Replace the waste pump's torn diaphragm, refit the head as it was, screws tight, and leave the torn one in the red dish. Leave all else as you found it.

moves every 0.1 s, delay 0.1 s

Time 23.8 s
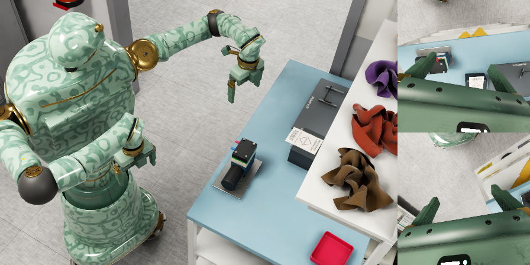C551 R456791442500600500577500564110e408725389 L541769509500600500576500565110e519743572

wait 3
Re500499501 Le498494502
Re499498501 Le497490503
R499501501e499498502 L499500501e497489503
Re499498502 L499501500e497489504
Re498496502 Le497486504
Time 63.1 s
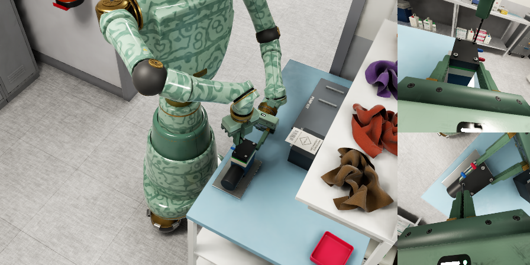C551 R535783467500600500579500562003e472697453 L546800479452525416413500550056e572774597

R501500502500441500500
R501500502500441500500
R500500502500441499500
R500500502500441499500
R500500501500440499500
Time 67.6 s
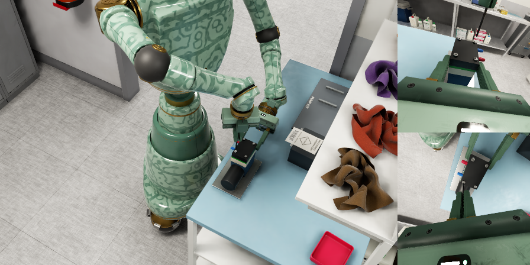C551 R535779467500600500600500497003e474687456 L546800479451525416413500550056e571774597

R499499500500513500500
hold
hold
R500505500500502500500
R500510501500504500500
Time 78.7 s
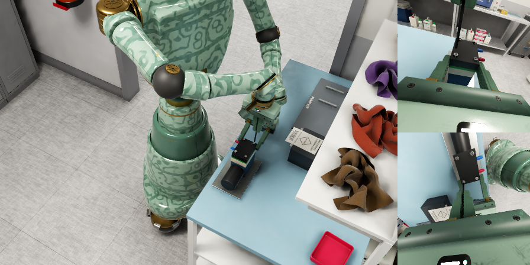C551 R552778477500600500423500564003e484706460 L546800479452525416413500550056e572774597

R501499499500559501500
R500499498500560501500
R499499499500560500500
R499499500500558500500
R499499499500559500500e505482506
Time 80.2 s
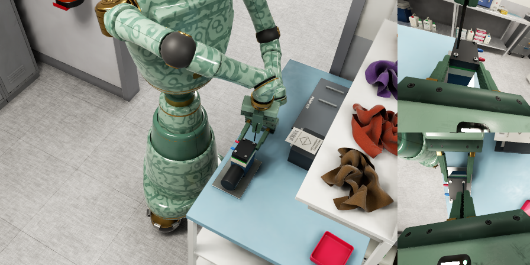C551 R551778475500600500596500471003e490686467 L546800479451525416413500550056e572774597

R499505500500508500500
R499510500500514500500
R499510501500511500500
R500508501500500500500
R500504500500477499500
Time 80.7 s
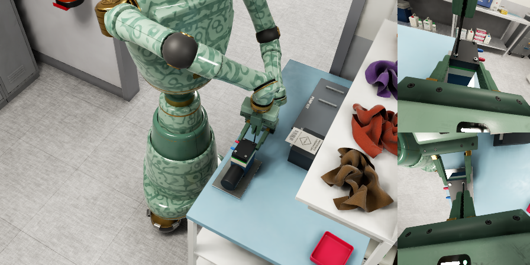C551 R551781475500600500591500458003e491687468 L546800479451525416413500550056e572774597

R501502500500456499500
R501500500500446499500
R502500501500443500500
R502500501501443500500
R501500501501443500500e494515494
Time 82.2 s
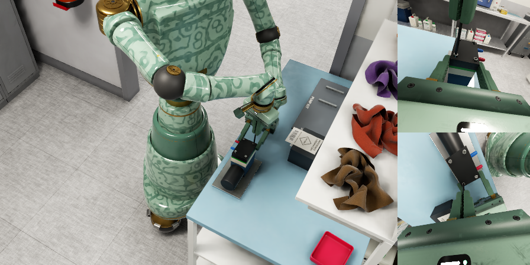C551 R551782477500600500425500566003e484709460 L546800479451525416414500550056e572774597

R499500500499444499500
R499499499500444499500
R499499499500444499500
R499499499499444499500
R499500499499444499500
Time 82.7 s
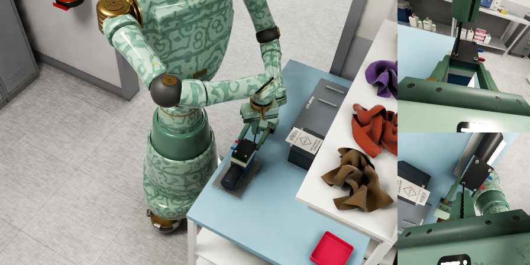C551 R550782477500600501405500468003e482716460 L546800479451525416414500550056e572774597

R500500498499444499500
R500500498499444499500
R500499498499444499500
R501499498499444498500
R501499498500448498500
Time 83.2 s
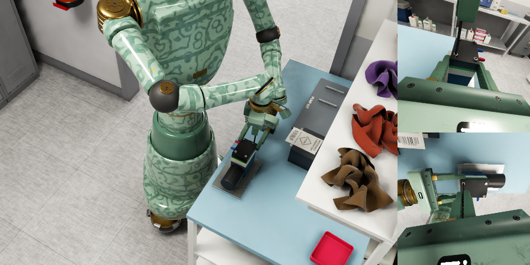C551 R550782477499600500481500402003e480722460 L546800479451525416414500550056e572774597

R501495499500467499500
R501491500499493499500
R500491501499523500500
R499494502501546500500
R500497502501557500500e501483496
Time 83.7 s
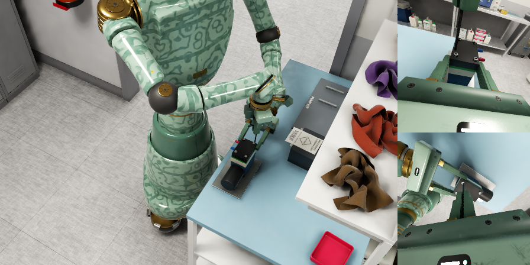C551 R550779476500600499516499401003e480722460 L546800479451525416414500550056e572774597

R500499502501559501500
R501499502500560501500
R501499502500560501500
R501499501500559500500
R501499501500558500500
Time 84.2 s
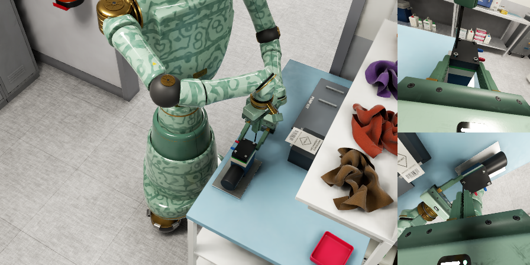C551 R551778477500600500420500441003e482714459 L546800479451525416413500550056e572774597

R501499501500559500500
R501499500501559501500
R501499500501559501500
R501498499500560501500
R501499499500560500500e506482503
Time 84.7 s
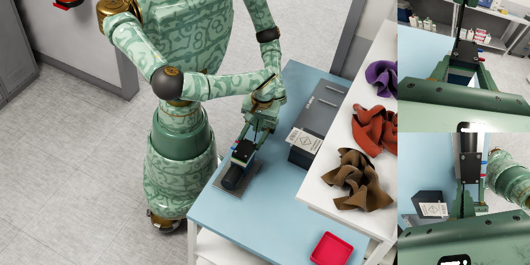C551 R551778477500600500410500544003e483707460 L546800479451525416413500550056e572774597

R501499499500559500500
R500499499500559501500
R500499499500560501500
R500499499500559500500
R499499499500558500500
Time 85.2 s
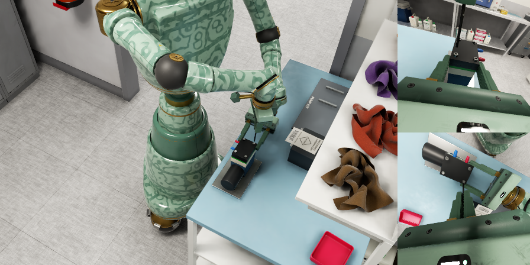C551 R552778476500600500501500600003e486698461 L546800479451525416413500550056e572774597

R498500499500560501500e505483506
R498500499500559501500
R499500500500558500500
R499499500500559500500
R498499500500559501500e502493503
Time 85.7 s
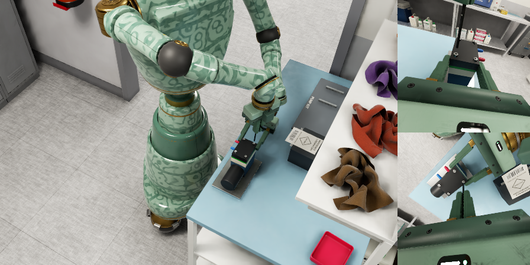C551 R551778475500600500589500545003e488690464 L546800479451525416413500550056e572774597

R498499500500555501500e499498500
R499500500500534500500
R499500500499512500500
hold
R500499500500500500500
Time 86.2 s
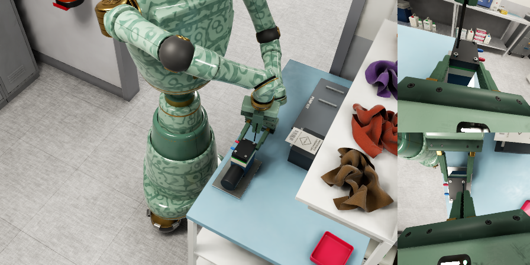C551 R551778475500600500596500472003e489687466 L546800479451525416413500550056e572774597

hold
R500501500500501500500
R500505501500506500500
R499509501500511500500
R499510500500508500500
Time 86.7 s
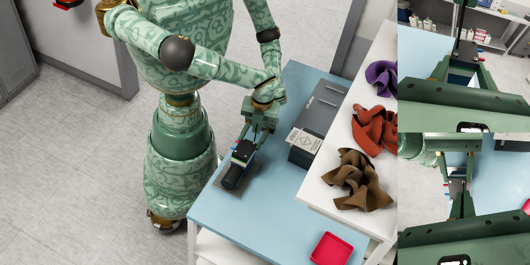C551 R551778475500600500595500468003e490688466 L546800479451525416413500550056e572774597

R500508500500499500500
R501504500500477499500
R501501500500456499500
R501500500500446499500
R501500500500444500500
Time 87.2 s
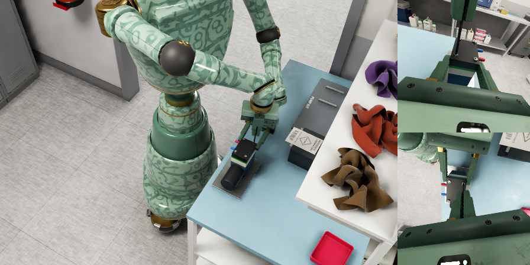C551 R551782475500600500600500493003e489692464 L546800479451525416413500550056e572774597

R502500501500445500500
R501500501500445499500
R501500501500444499500
R501500501501444500500e498512498
R501500501500444500500
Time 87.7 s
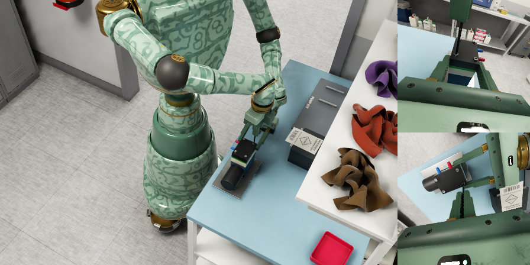C551 R552782476500600500556500583003e486701461 L546800479451525416414500550056e572774597

R500500501500445499500
R500500501500444499500
R500499501500444499500
R500499501499444499500
R499499501499444499500
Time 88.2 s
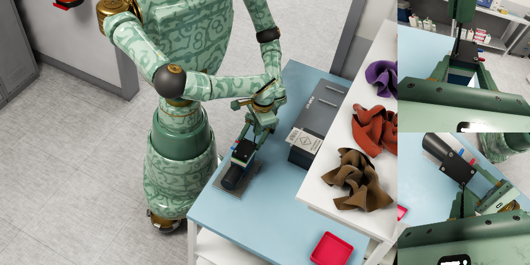C551 R552782477500600501457499590003e484708460 L546800479451525416414500550056e572774597

R499500500500444499500
R499500500500444499500
R499500500499444499500
R499499499499444499500
R499499499499444499500
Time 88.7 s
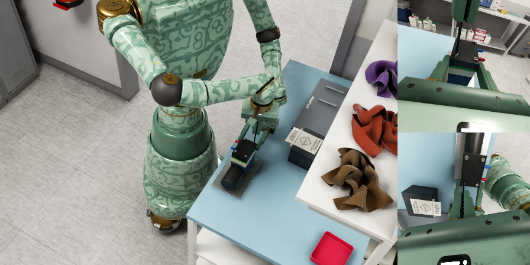C551 R551782477500600501400500508003e482715460 L546800479451525416414500550056e572774597

R499499499499445499500
R499500498499444499500e497507500
R500500498499444499500
R500499498499445499500
R500499498499444499500
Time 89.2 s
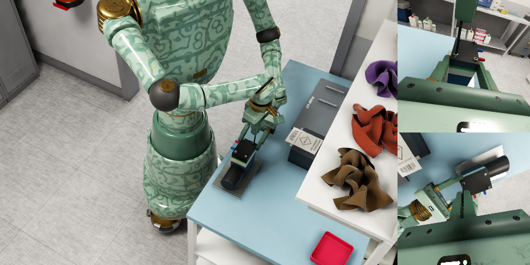C551 R550782477499600501443500418003e481720460 L546800479451525416414500550056e572774597

R501499498500443498500
R501499498500448498500
R501495499499468499500
R501491500499492499500
R500491501500523499500
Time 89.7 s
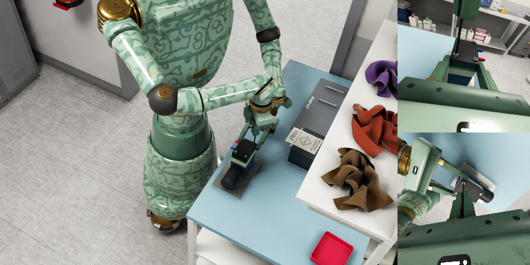C551 R550781476499600500529501404003e480725461 L546800479451525416414500550056e572774597

R499494502500547500500
R500497502500558501500
R501498502501559501500
R501499502501559500500
R500499502500558500500
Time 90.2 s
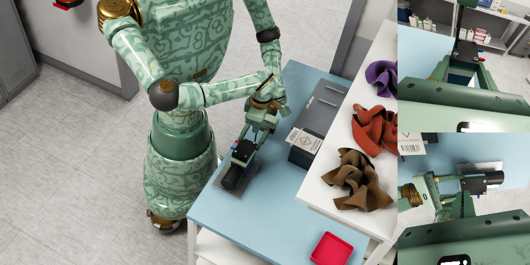C551 R550778477500600500453500412003e481718459 L546800479451525416413500550056e572774597

R501499501500559501500
R501499501500560501500
R501499501500559500500
R501499500500559500500
R501499500501559500500
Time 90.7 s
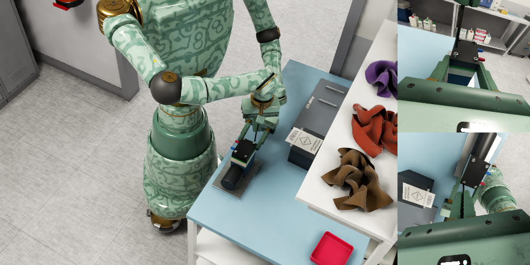C551 R551778477500600500400500502003e482711459 L546800479451525416413500550056e572774597

R502499500501558501500e504483502
R501498499500559501500
R501498499500559501500
R500499499500559500500
R500500499500559500500
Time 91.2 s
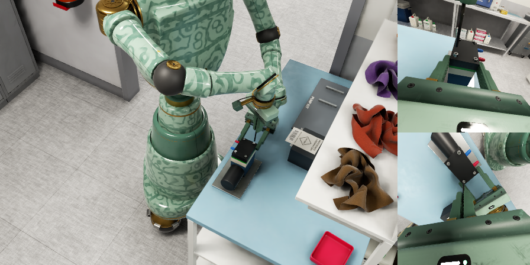C551 R552778476500600500457500590003e485703460 L546800479451525416413500550056e572774597

R500499499500559500500
R500499498500560501500
R499500499500559501500e505482506
R498500500500559500500
R498499500500559500500
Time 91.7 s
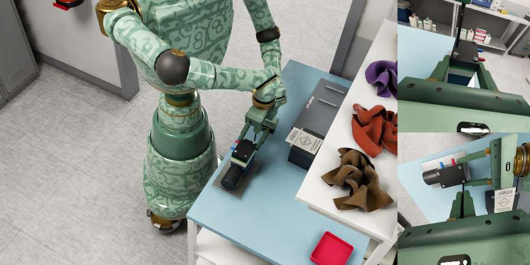C551 R552778475500600500561500579003e487695462 L546800479451525416413500550056e572774597

R498499500500559500500
R498499500500559501500
R498500500500556501500e502489505
R499500500500535500500
hold
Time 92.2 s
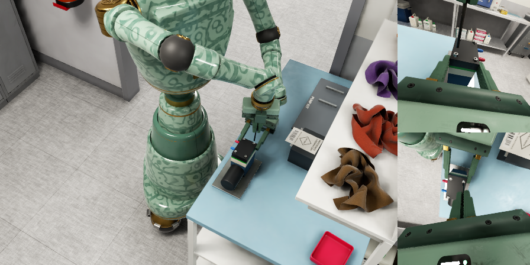C551 R551777475500600500598500482003e489687466 L546800479451525416413500550056e572774597

hold
R500499500500500500500
R500500500500501500500
R499505500500507500500
R499509500500512500500
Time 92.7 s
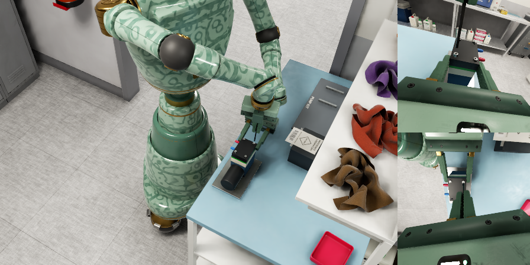C551 R551778475500600500595500470003e489686466 L546800479451525416413500550056e572774597

R500510501500510500500
R500508501
hold
hold
R500501500
hold
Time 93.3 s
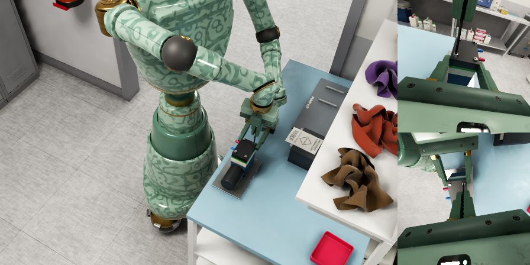C551 R551781475500600500591500459003e491688467 L546800479451525416413500550056e572774597

R500501500500496500500
R500501500500477500500
R501501500500456499500
R501500500500445499500
R502500501500443499500
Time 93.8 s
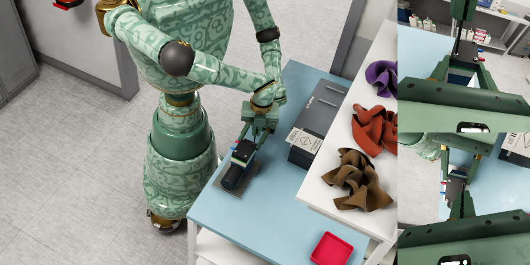C551 R551782475500600500600500501003e489691465 L546800479451525416414500550056e572774597

R502500501500442500500
R502500501500444500500
R501500501501444499500
R501500501501444499500e496514496
R501500501500444499500
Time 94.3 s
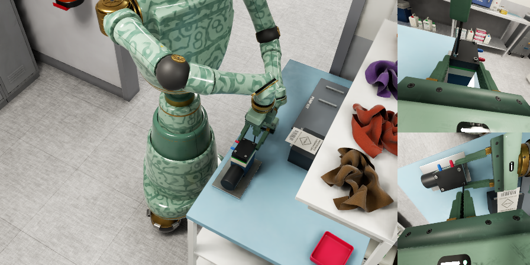C551 R552782476500600500547500588003e486700462 L546800479451525416414500550056e572774597

R500499501500444499500
R500499501500444499500
R500500501500443499500
R500500501499443499500
R499500501499444499500
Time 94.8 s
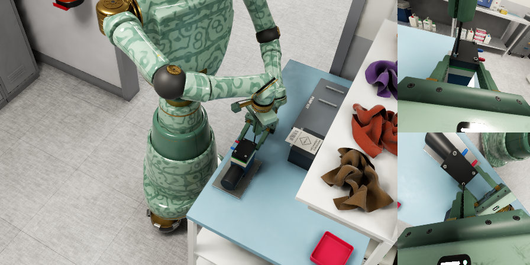C551 R551782477500600501446499584003e484708460 L546800479451525416414500550056e572774597

R499499500500444499500e497509499
R499499500500443499500
R499499500499444499500
R499500500499445499500
R499500499499444499500
